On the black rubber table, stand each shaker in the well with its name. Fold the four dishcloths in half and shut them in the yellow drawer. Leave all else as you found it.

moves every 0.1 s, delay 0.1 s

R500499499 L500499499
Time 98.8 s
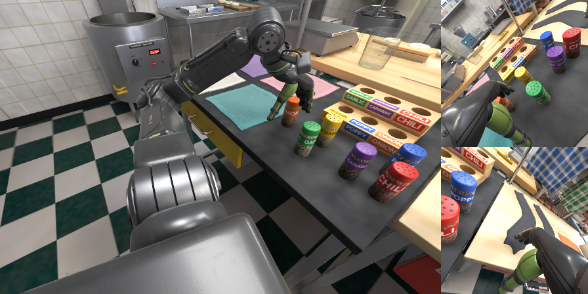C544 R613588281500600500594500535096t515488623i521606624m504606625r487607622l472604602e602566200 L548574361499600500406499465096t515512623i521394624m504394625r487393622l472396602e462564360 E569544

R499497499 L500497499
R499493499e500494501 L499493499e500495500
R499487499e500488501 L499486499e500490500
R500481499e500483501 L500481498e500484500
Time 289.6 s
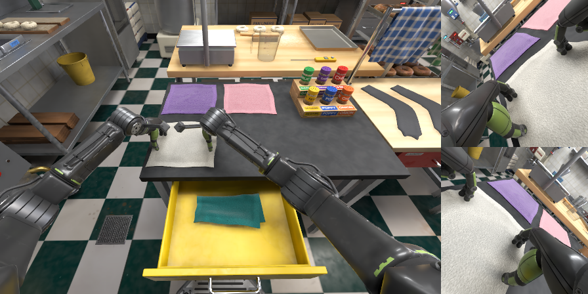C550 R488640378500600501487498599061t514509625i523586626m506584625r490541562l479540556e551600303 L443641378500600501487501401058t514489625i523415626m506418625r490460561l479460555e401597288 E500550

Rt502516498i500493499m500494499r500500497l500500498 Lt501488499i500507499m500506500l500500498
Rt502513498i500493499m500495500r500501497l500501498 L500503500t501491499m500503500
R502503500t501508499i500493499m500496500l500501498 Lt501497500i500501500m500498501r500500502l500500502
R502503500t501506500m500497501r500501498l500501498 Lt501503500i500496500m500494501r500500504l500501504
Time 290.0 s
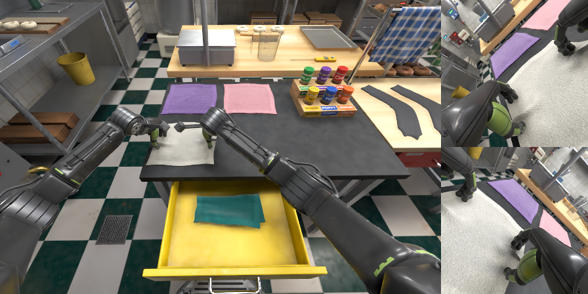C550 R488640378500600502487498599047t515517624i524581625m506577624r490541558l479540553e551600303 L443641378500600501487501401049t514486625i523421625m506423624r490460559l479460553e401597287 E500550

Rt501504500i500496500r500501499 Lt501505500i500495500m500493501
Rt501504500r500501500l500500501 Lt501505500i500494500m501493501
Rt500503500r500500502 Lt501505500m501494501r500500502l500500502
Ri500499500r500499503l501499503 Lt501505500i500497500r500500502
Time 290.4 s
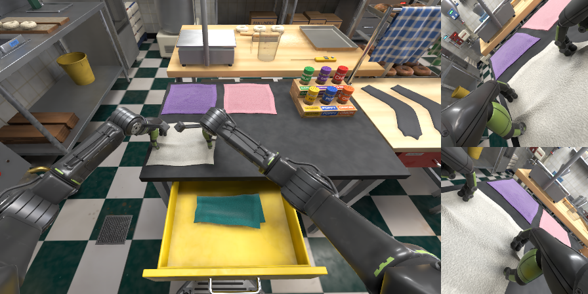C550 R488640378500600502487498599045t515517624i524577625m506575625r490542558l478541552e551600303 L443641378500600502487502401056t515488624i523416625m506417625r491460563l479461557e401597287 E500550

Rr500499503l501499503 Lt501506500m500496500l500500502
R502504499t500502500m500501500 Lt501502500i500502500m500501500r500500502
Rt500499500i500501500m500503500r500500502l500500502 Lt501497500r500499501
Rt500497500i500504500m500506500r499501503l500499504 L500504498t501492500i500504500m500504500r499499499l501499499
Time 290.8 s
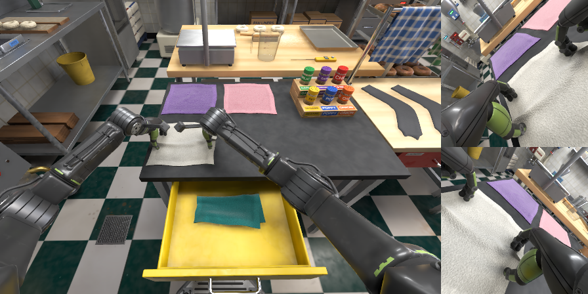C550 R489640378500600502487498599045t515516624i524577625m506576625r490541561l479540556e551600303 L443641378500600502487502401057t515488624i523416625m507416625r491460565l478461559e401597287 E500550

Rt500496500r499501503 Lt501487499i500506500m500506499r500500497l501499497
Rt500495500i500505500m500505501r500500502 Lr500500497
Rt500494500m500504501r500500501 Lt501489499r500500497l500500498
Rt501493500i500503500r500499501 Lt501492499r500500497l500500498
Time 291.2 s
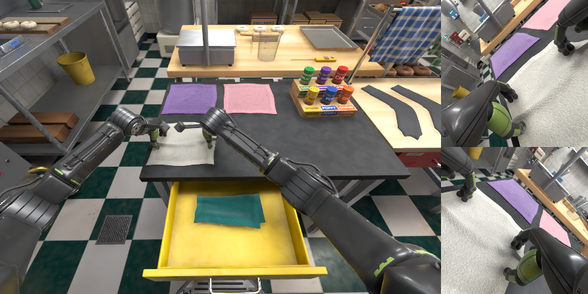C550 R489640378500600502487498599050t515516624i524581625m506581625r490541564l479539559e551600303 L443641378500600502487502401051t515486624i524419625m507421624r490460562l479460556e401597287 E500550

Rm500503500 Lt501494500i500502500r500500497l500500498
Rt501492500m500503500r500499501 Lt501495500i500501500m500501501r500499498l500499498
R502504499t501492501 L501503499t501496500m500500501l500499500
Rt500501500i500499500m500499500 Lt501491499i500503500m500502500r499499500
Rt501508500i500496500m500496500r500500499l500500499 Ll501500500
Rt501515498i499492500m500492499r500500497l501500497 Lr500499499l500500499
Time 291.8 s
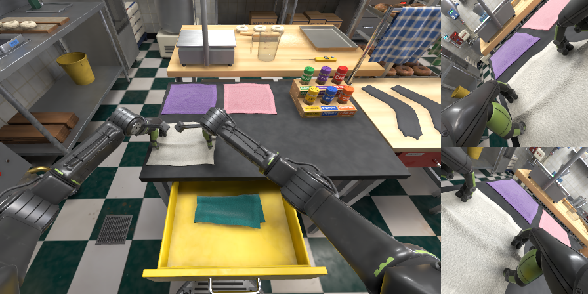C550 R489640378500600502487498599052t515515624i524582625m506582625r490540566l479539559e551600303 L443641378500600502487502401050t515486624i524420625m507421625r490459560l478459554e401597287 E500550

Rt501518498i499491500m500491499 Lt501493500
Rt502520496i499491499m500491498r500500497l501501497 Lt501489499i500505499m500504499
Rt502518497i500492499m500493499r500500497l501501497 Lt502482497i499508499m499508498
Rt501514497i500492499m500494499 Lt502478496i499510499m499509498r500499499l500500499
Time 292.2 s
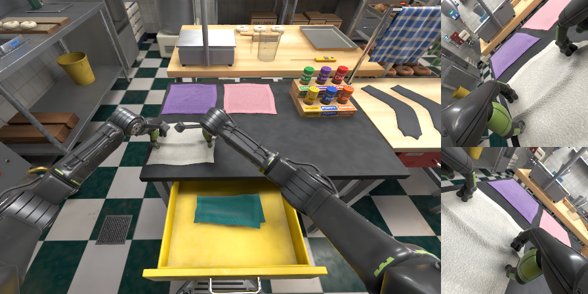C550 R489640378500600502487498599030t516528623i523574625m506572624r490540562l479539556e551600303 L443641378500600502487502401046t514483624i524422625m507423624r490458559l478459553e401597287 E500550

Rt500507499m500496500r500501497l500500498 L500503500t502480496i499509499m500508499r500499498l500499498
Rt500506499i500493499m500495499l500500498 Lt501486497i500509499m500507499
Rt499502500i500495499m500496500r500501497 Lt501492498i500509498m500507499
R503504497t499499501i500497500m500498500l500501498 L500503496t500496500i500508499m500505500r499499499
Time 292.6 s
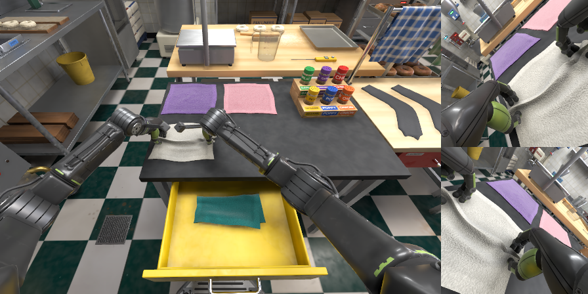C550 R488640378499600502487498599017t517537621i523569624m506568623r490541559l479540553e551600302 L443641378500600502487502401016t516462620i523429625m506432623r490457557l478458551e401597286 E500550

Rt499496502i500498500m500499501r500501498 Lt499502502i500506500m500502501
Rt499495502m500500501l500501500 L500503497t499504502i500504500
Rt499494502r500501501l500500501 L500504497t499505502i500503500
Ri500498500r500500502 Lt499505502r500501500
Rt499493502i500499500r500500503l500500502 Lt499507502i500502500m500500501r501502503l500500502
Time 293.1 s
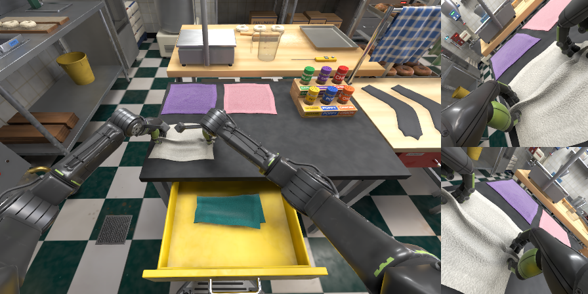C550 R489640378499600503487497599018t517536622i524569625m507568625r490542557l478541552e551600302 L443641378500600503488503401015t516463622i524431625m506434624r489457556l478458551e401597286 E500550

Ri500497501m500498501r500498508l501498507 L500505497t499505501i500499500m500498501r501503510l501503508
Ri500501501m500501501 Lt500499500i500502500m500501500r500502508l501502507
Rt499502500i500497499m499497499r500499504l500499504 Lt500493498i499505499m500503499r500500501l501501502
Rt500511497i499493498m499493497r500501498l500501498 Lt501491498i499506499m500505499r500500497l501499498
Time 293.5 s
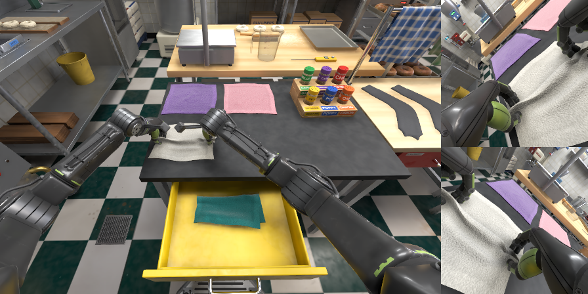C550 R489640378499600503487497599020t516533623i524569626m507568625r490540565l479539559e551600302 L443641378500600503488503401016t516464622i524431625m506434624r490460565l479461558e401597286 E500550

R502505498t501515495i499490497m499490496r500500497l501500497 Lt501488496i499508498m500507498r500500497
Rm500491497r500500497l501501497 L499504497t501489496i499509498m500507498r500500497l500500498
Rr500500497l501501498 Li499509498m500507498l500500498
Rl500500498 Lr500500497l500500498
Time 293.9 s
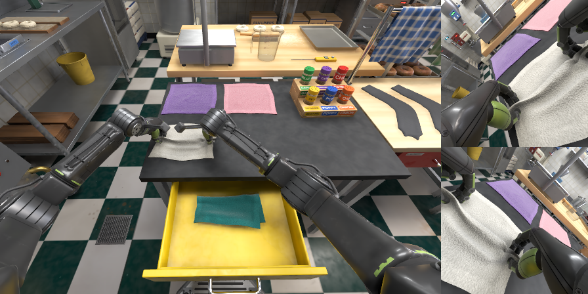C550 R488640378499600503487497599012t516537622i523566624m506563623r490540562l479540556e551600302 L443641378501600503487503401008t516458621i523433625m506436624r490460560l479460555e401597286 E500550

Rr500500497l500500498 Lt501491497i499508498m499507498r500499497l500499498
Rt501512496i499493499l500500498 L500505497l500499498
Rr499501497l500501498 Ll500499498
Rm499494499l500501498 Li499508498m500507498r499499499
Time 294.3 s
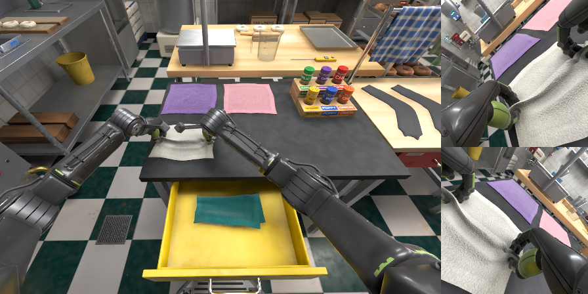C550 R488640378499600503487497599011t516538622i523565625m506563623r491541559l479540553e551600302 L443641378501600503487503401008t516458621i523434624m506436624r490459557l478459552e401598286 E500550

Rt501512496i499492498 Lt501490496l500499499
Rt501513496r500501499l500501499 Lm500508498r499499499
Rm500494498 Lr500499499
Ri500492498r500501499
Rt501514495m500493498r500501499
Ri499492498
Ri499492498
R502504498t501516494i499491498m499492498 Lt501488495i499509498m500509497
Rt501517493m499492497 L499504496
R502503498i499491497
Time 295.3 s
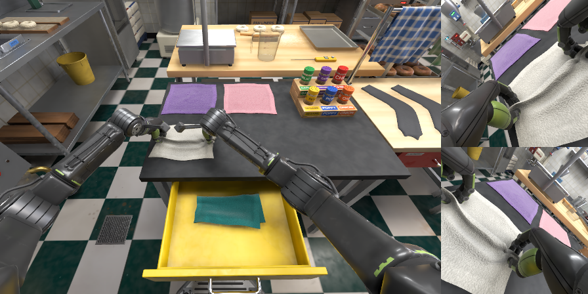C550 R488640378499600502487498599009t516538623i523563625m506561624r490543556l478542551e551600302 L443641378501600503487503401007t516457621i523435625m507437624r490457556l478458551e401597286 E500550

R503502498i499491497m500492497 L499503497t501487495i499509498m499509497
Rt502517493m500492497 L499502497
R502501499 L499501497
R502499499 L499499497t501487494i499510497m500510497
R502497499 L499498497
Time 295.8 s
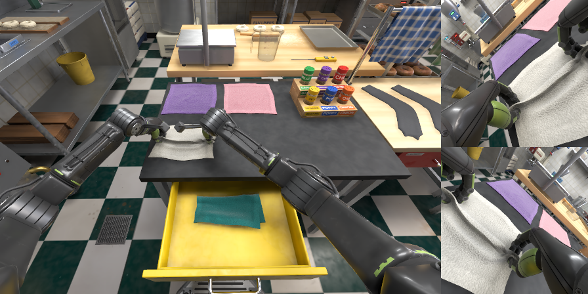C550 R488639378500600502487498599007t516538623i523561624m506560624r490543556l478542551e551600302 L443641378500600502487502401006t516457622i523436625m506437624r490457556l478458551e401597286 E500550

R502493499 L500493498i499510497
R502487499 L500486498t501486494m499510496
R501480499t502517493i499493498 L501479498
R501475498 L501474497
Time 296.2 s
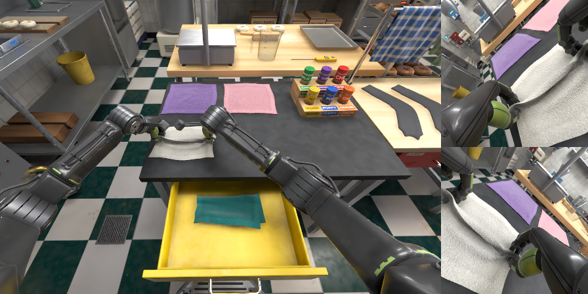C550 R489636377500600502487498599006t516539623i523560624m506560623r490543556l478542551e552599303 L443637377500600502487502401005t516457622i523437625m506438625r490457556l478458551e400596286 E500550

R501471497m499493497 L501470496499500500500
R502468498499500500500t502518493 L500467495
R502468497498499499500 L501467494499500500500
R502469496 L501467494498500500500
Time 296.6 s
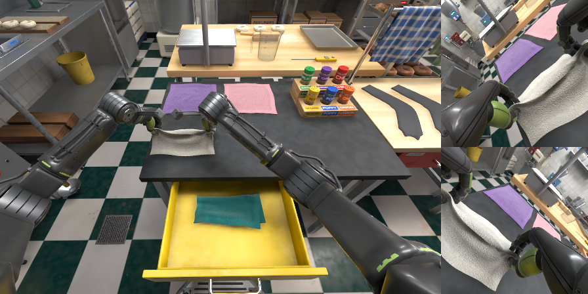C550 R489623377500600501487499599006t516539623i523560624m506560623r490543556l478542551e551594306 L442625376500600501488501401005t516458622i523437625m506438624r490457556l478458551e398591288 E500550

R506474493i499492498m500492497 L504472491
R511480488499500500500 L510479487
R517488483 L516487482
R521494478e522507496 L521493478
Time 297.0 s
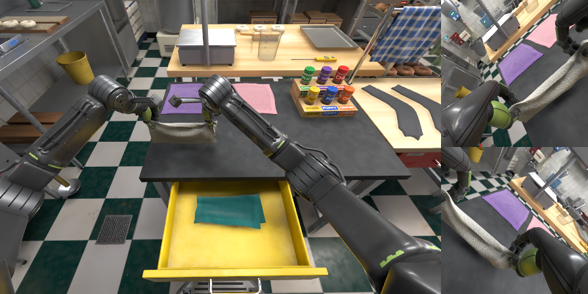C550 R492614373500600500486500599006t516539623i524560624m506559624r490543556l478542551e555594306 L445614371500600499487499401005t516458622i523437625m506438624r490457556l478458551e398589289 E500550

R524498476t502519492 L523498476499501501500
R524499476e530505494 L524499476
R524499476e531502495 L525499476
R524499475e529503493 L525499476
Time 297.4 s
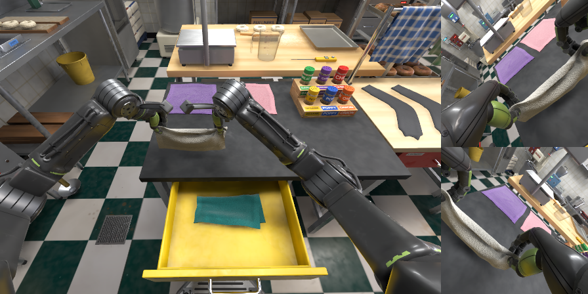C550 R502613364500600500486500599006t516539623i524560624m506559624r490543556l478542551e568597304 L455613361499600499487499401005t516458622i523437625m506438624r490457556l478458551e399591289 E500550

R524500475 L524499476
R524499475 L524499476
R524499475 L525500476
R524499476 L525499476
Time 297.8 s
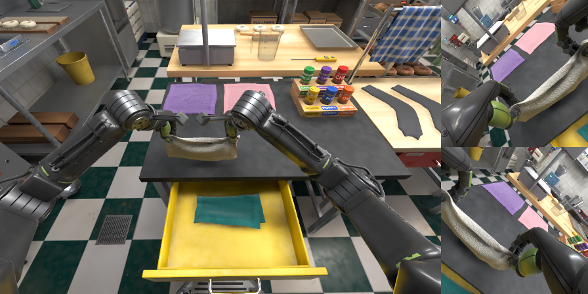C550 R512613353500600500487500599006t516539623i524560624m506559624r490543556l478542551e579600299 L465613351500600499487499401005t516458622i523437625m506438624r490457556l478458551e402594290 E500550

R524499476 L524499476e511504506
R523498476 L524499476
R523499475 L524499476
R523499475 L524499476
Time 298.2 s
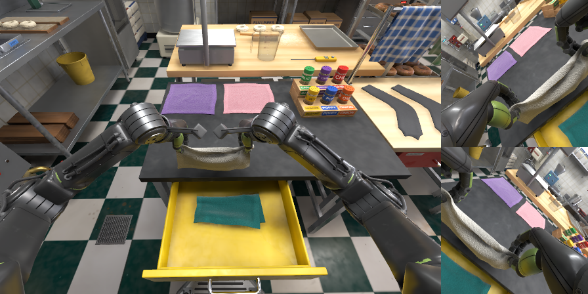C550 R522613343500600500487500599006t516539623i524560624m506559624r490543556l478542551e589602292 L475613341500600499487499401005t516458622i523437625m506438624r490457556l478458551e407596292 E500550

R523500476 L523500477
R522501477 L522502478
R517506481 L518507481
R511514486 L512514486
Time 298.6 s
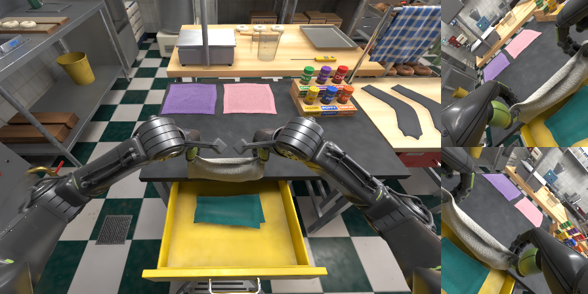C550 R531613333500600500487500599006t516539623i524560624m506559624r490543556l478542551e598603284 L484614332500600499487499401005t516458622i523437625m506438624r490457556l478458551e414600294 E500550

R506519491 L506519491
R502521495 L501521495
R500520497 L499520497
R499518498 L499518497
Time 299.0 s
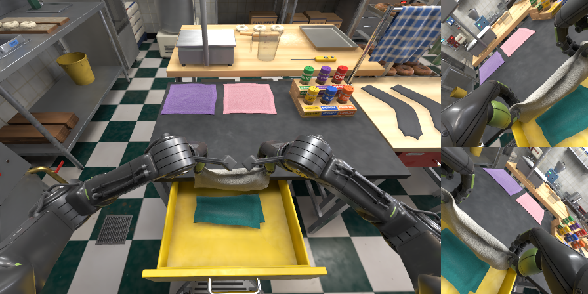C550 R534622330500600500487500599006t516539623i524560624m506559624r490543556l478542551e601606277 L487622329500600498487498401005t516458622i523437625m506438624r490457556l478458551e414604290 E500550

R500515498 L499515498
R500512498 L499513498
R500507498 L500508498
R500503498 L500503498
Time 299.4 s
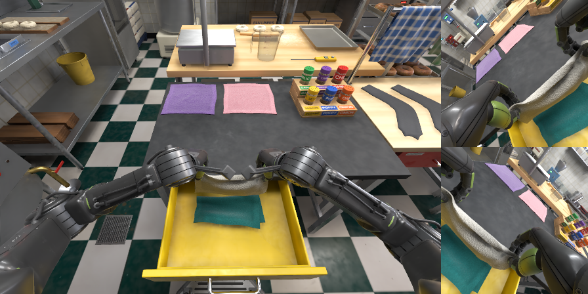C550 R534628330500600499487501599006t516539623i524560624m506559624r490543556l478542551e602607274 L487629328500600498487498401005t516458622i523437625m506438624r490457556l478458551e413606287 E500550

Le499497502
hold
L499499500
hold
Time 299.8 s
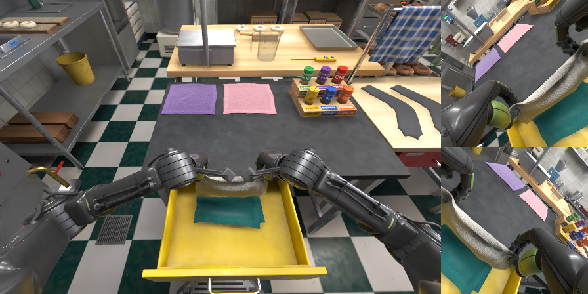C550 R534629330500600499487501599006t516539623i524560624m506559624r490543556l478542551e602607274 L487629328500600498487498401005t516458622i523437625m506438624r490457556l478458551e413606288 E500550

hold
R499499499
R498499500 L499499499
hold
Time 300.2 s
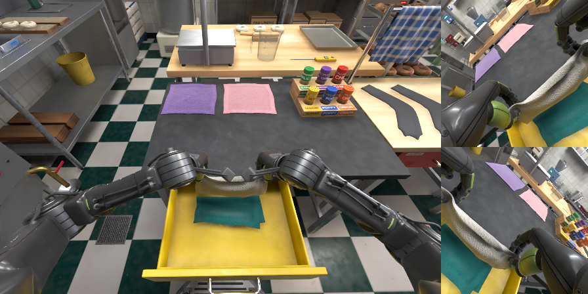C550 R534629330500600499487501599006t516539623i524560624m506559624r490543556l478542551e602608274 L487629328500600498487498401005t516458622i523437625m506438624r490457556l478458551e412606288 E500550

L499499499
hold
hold
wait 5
R500505498500499500500 L499505499501500500500
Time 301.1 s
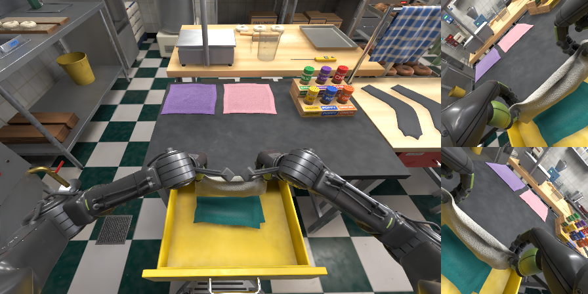C550 R533629330500600499487501599006t516539623i524560624m506559624r490543556l478542551e602608274 L487630328500600498487498401005t516458622i523437625m506438624r490457556l478458551e412606288 E500550

R500510498 L499510499
R500514499500499500500 L499514499
R500515499 L500515499501501500500
R500516498501499500500 L499516499
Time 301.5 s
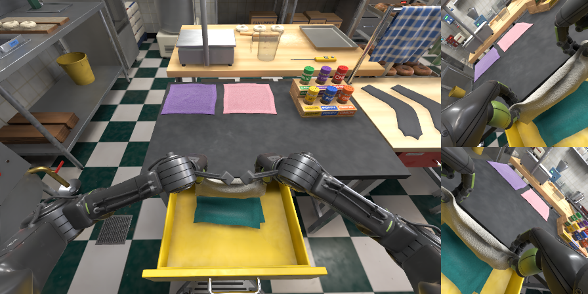C550 R533634330500600499485501599006t516539623i524560624m506559624r490543556l478542551e602609271 L487634328500600499487499401005t516458622i523437625m506438624r490457556l478458551e411607285 E500550

R500515498501499500500 L499515499501501500500
R500515498500499500500 L499516498
R500515498500499500500i498492497e503500495 L499516497
R500516497 L499515497
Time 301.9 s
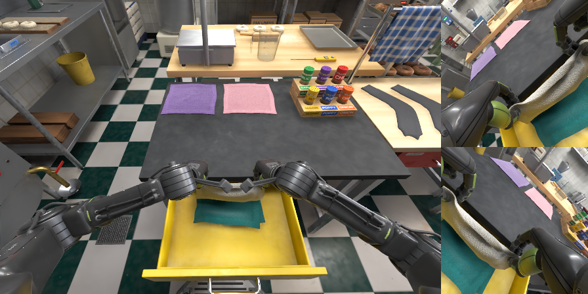C550 R533641329500600500484500599006t516539623i524560624m506559624r490543556l478542551e604610268 L486642328500600500485500401005t516458622i523437625m506438624r490457556l478458551e410609282 E500550

R500515496 L500515496
R500515495 L500515496
R500514495 L499516495i499509497
R500512492 L498515493500500501500
